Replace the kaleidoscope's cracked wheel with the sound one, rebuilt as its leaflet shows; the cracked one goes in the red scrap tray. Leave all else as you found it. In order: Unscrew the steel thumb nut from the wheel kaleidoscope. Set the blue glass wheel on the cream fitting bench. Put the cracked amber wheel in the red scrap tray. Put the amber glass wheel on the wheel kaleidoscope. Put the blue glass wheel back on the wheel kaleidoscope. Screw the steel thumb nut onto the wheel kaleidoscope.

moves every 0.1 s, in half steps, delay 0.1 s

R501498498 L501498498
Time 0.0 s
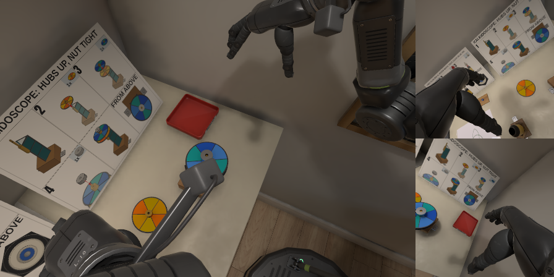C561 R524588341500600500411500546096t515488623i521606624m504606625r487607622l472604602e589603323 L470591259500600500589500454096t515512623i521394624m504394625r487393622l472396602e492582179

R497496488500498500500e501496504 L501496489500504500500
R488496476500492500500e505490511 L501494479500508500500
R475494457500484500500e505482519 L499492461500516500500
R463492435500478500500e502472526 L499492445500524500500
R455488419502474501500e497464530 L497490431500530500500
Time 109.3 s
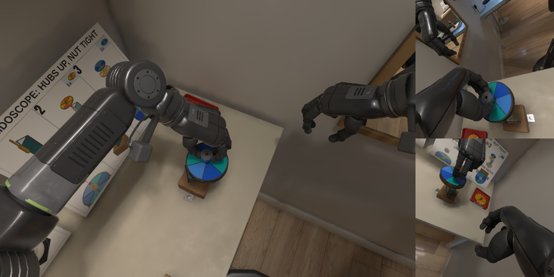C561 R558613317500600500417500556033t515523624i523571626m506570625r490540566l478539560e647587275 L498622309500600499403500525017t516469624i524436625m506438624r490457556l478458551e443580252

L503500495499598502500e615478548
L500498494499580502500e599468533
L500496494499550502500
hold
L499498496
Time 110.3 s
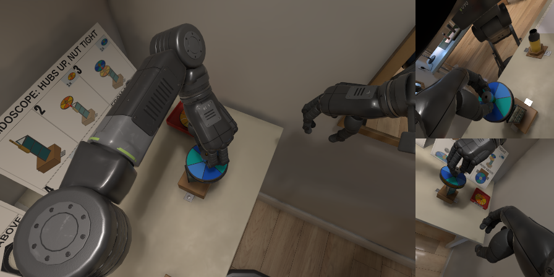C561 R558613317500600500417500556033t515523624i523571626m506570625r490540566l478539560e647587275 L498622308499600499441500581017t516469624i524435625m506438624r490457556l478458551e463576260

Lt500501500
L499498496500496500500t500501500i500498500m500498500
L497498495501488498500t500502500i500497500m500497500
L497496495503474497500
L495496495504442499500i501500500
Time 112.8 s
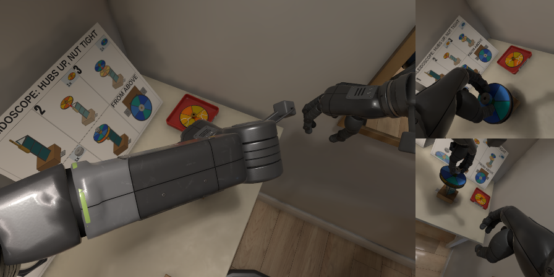C561 R558613317500600500417500556033t515523624i523571626m506570625r490540566l478539560e647587275 L498622308500600501582500443027t515474624i524432625m507433625r490460566l478461559e455551252

Re500502500 L501498498498386500500e564594548
L499502496498392500500
L499502494498406500500e561536522
L500498494498426500500e556496509
L501496496500460500500
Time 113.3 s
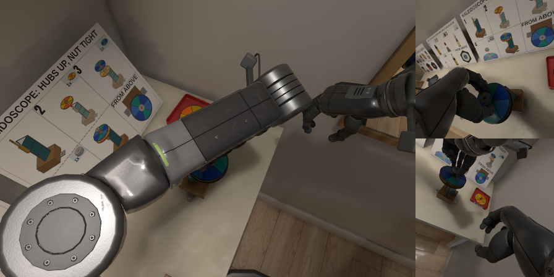C561 R558613317500600500417500556033t515523624i523571626m506570625r490540566l478539560e647587276 L498622308499600500598500521027t515474624i524432625m507432625r490460566l478461559e467564259

hold
hold
hold
hold
hold
hold
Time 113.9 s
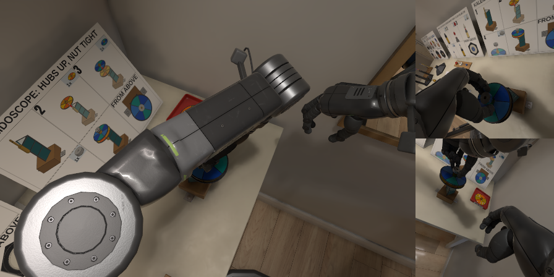C561 R558613317500600500417500556033t515523624i523571626m506570625r490540566l478539560e647587275 L499622308499600500595500532027t515474624i524432625m507432625r490460566l478461559e471563259

L499500496
hold
Lm499500500
hold
Lt500499500m500501500
Lt500495500i500504500m500505500
hold
L500496498500502498500t500495500m500500499
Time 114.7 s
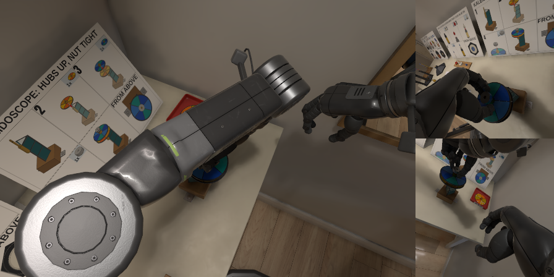C561 R558613317500600500417500556033t515523624i523571626m506570625r490540566l478539560e647587275 L498622308500600500595500532022t515471624i524434625m506434626r490460566l478461559e470563259

L500496498500504498500t499500500i499500500m500502499
L499498496500514500500t500495498i499502499m500505498r500500499l500500499
L499498496500528500500t501491497i499504499m500508498r500500497l501500497e485504500
L499498496500556500500m500506498
L499498496500586500500t500493498r500500497l501499497e445498487
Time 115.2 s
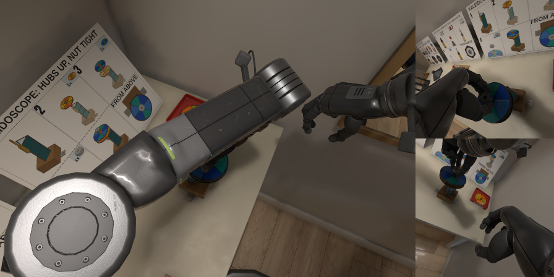C561 R558613317500600500417500556033t515523624i523571626m506570625r490540566l478539560e647587275 L499622308500600500599500517018t516468624i524435625m506435625r490460564l479461557e466563259

L500496498502604500500t499492498i499504499r500500497l501500498
L500498498502610500500t499491498i499505499m500506498l500500498e427474471
L499498496500610500500t499489497m500507498r500500497l500500498
L499498496500610500500t499488497l500500498e412502462
L499498496500610500500t499489497r500499497l500499498
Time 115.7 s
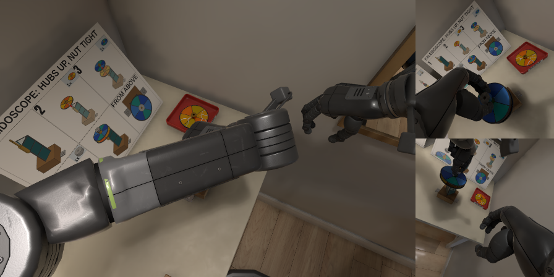C561 R558613317500600500417500556033t515523624i523571626m506570625r490540566l478539560e647587275 L499622308500600500571500430018t516468624i523436625m506435625r490460560l479460554e446560251

L497498497500610500500t499493498i500502499m500505498l500499498
L497498497500610500500t500492497e419514448
L497498497500608498500t500490497i500503499m500506498r499499499l500499499
L498498499500600498500t500488497i500504499l500499499
L498498499500590498500t499488497m500507498
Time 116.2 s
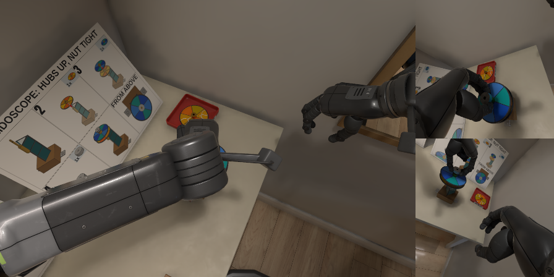C561 R558613317500600500417500556033t515523624i523571626m506570625r490540566l478539560e647587275 L498622307499600500482500402018t516469624i524437625m506436625r490459557l478459552e427565239

L498498500500584498500t499487496i499505499r500499499
L498498500500582498500i499504499
L498498500500582498500r500499499e502534508
L498498500500584500500
L500498500500590500500
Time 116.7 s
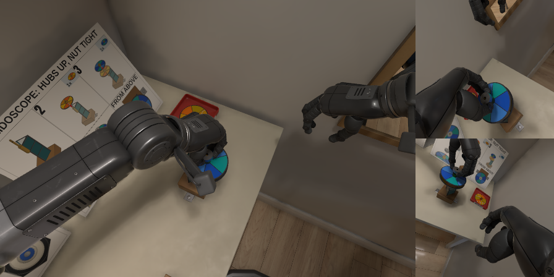C561 R558613317500600500417500556033t515523624i523571626m506570625r490540566l478539560e647587275 L498622307499600500420499440017t516469624i524437625m506436625r490458556l478458551e425574239

L500498500500596498500e543538539
L500498500500602498500
L500498500500608500500
L502498500498612500500
L502498500498610500500e616490562
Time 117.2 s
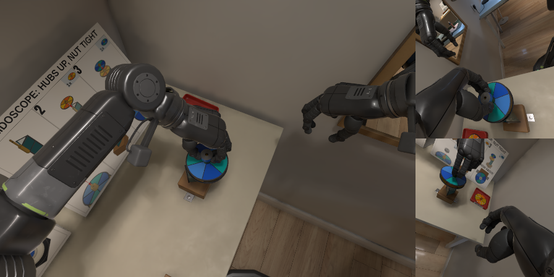C561 R558613317500600500417500556033t515523624i523571626m506570625r490540566l478539560e647587275 L498622308500600501403500525017t517469624i524437625m506436626r490457556l478458551e442581252

L504498499498598500500t497487496r500499500
L503498497499582502500e599474535
L503496497499552502500
hold
Lt495488496
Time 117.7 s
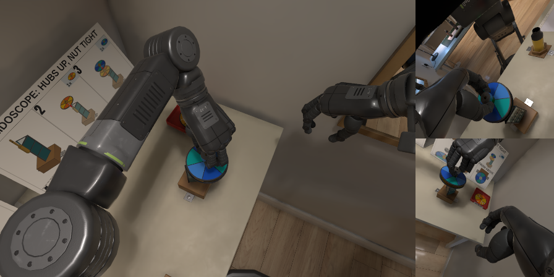C561 R558613317500600500417500556033t515523624i523571626m506570625r490540566l478539560e647587275 L498622308501600500440500580017t517469624i524436625m506436626r490457556l478458551e461577259

hold
L500498498500500500500
hold
hold
hold
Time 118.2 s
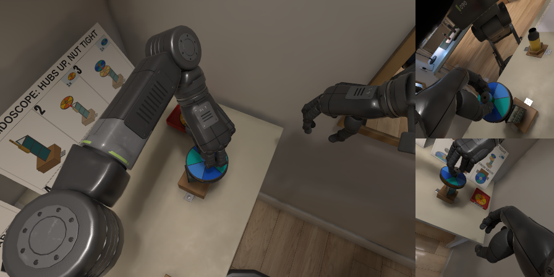C561 R558613317500600500417500556033t515523624i523571626m506570625r490540566l478539560e647587275 L498622308501600500441500581017t516468624i524436625m506435626r490457556l478458551e460577259

L503498497t497489497
L505496497500496502500t499495499i500502500m500503499
L505496497499484502500t500501500i500499500m500499500
L503498497499466502500
L501498498500434500500t499501500i500498500m500498500
L499498496500406500500t499501500i500498500m500497500e394504454
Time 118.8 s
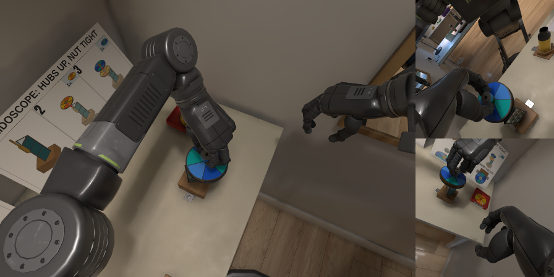C561 R558613317500600500417500556033t515523624i523571626m506570625r490540566l478539560e647587275 L498622308500600500422499563022t516471624i524434625m506434626r490457556l478458551e452578257

L496496493500392500500
L496496493500388500500
L499496494500390498500t500500499e415480441
L501498496500392498500i500501500
L503498495501402498500t500501500i499500500r500502503l500501503e455434453
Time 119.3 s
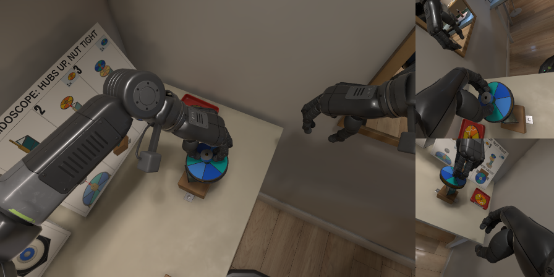C561 R558613317500600500417500556033t515523624i523571626m506570625r490540566l478539560e647587275 L498622308499600500404499472025t515472624i524433625m506432626r490457556l478458551e428574242

L501498496501414498500
L499496496502422500500
L499498496500426500500r500500501
L501498496500428500500i501500500r500500502l501500501
L499498496500428500500t500501500r500500503l501502503e522462505
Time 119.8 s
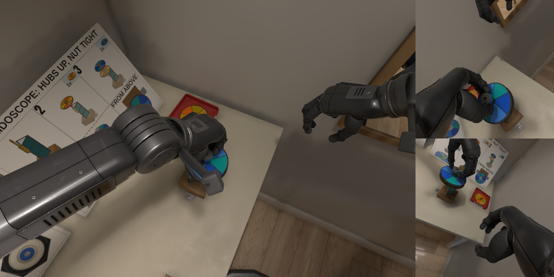C561 R558613317500600500417500556033t515523624i523571626m506570625r490540566l478539560e647587275 L498622307499600500446499416026t515473624i523433625m506432626r490459560l478459554e428556237

L500498498500418500500i500499500r500500503l501501504e516502516
L500498498500408500500i500499500r500500503l500501504e526518531
L500498500502400500500l500500502
L502496500502392500500r500500502l500500502e574482548
L502496500500388500500
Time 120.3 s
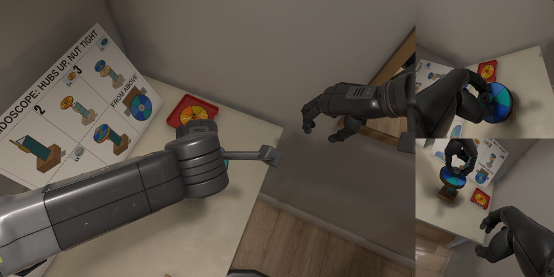C561 R557613317500600500417500556033t515523624i523571626m506570625r490540566l478539560e647587275 L498622308501600500525500403027t515474624i524432625m506432626r490459564l478461559e437555244

L500498498499388502500r500501501e595490550
L499500496499388502500r500501501
L499498496500388502500r500501501
L500498498500388500500e575558545
L500498498498388500500e569572538
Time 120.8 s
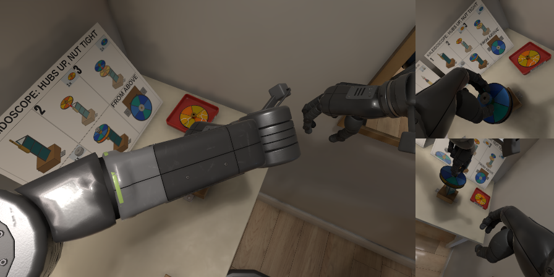C561 R558613317500600500417500556033t515523624i523571626m506570625r490540566l478539560e647587275 L499622308500600502595501468027t515474624i524432625m506432626r490460566l478461560e459558256

L499502494496396499500e567552529
L499500494498412500500e566508516
L501500496500442500500e549490508
L501496498500474500500
hold
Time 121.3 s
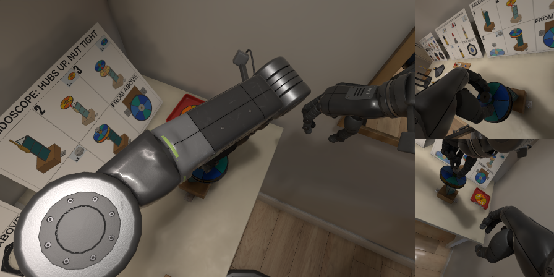C561 R558613317500600500417500556033t515523624i523571626m506570625r490540566l478539560e647587276 L499622308500600500595500532027t515474624i524432625m506432626r490460566l479461560e471563259

L497498497
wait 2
Lt500498500i500503500m500505499
Lt500496500i500505500m500506499
L497498497500502500500m500506499
L499498496500506500500t500496500i500499500m500500499
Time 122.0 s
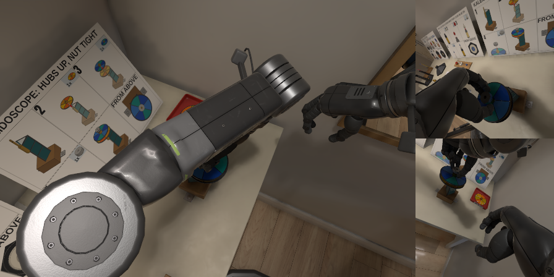C561 R558613317500600500417500556033t515523624i523571626m506570625r490540566l478539560e647587276 L498622308500600500595500532022t515471624i524434626m507435626r490460566l479461560e471563259

L501498498500518500500t500499500i499502500m500501500e491504498
L501498498500534500500t500494499i499505499m500504499r500500499l500500499
L499498496501566498500t501489497i499508498m499507498r500500497l501500497e454496491
L497500497501594498500t501488496i499509497m499508497e435498485
L500498498500608500500r500500497l501499497
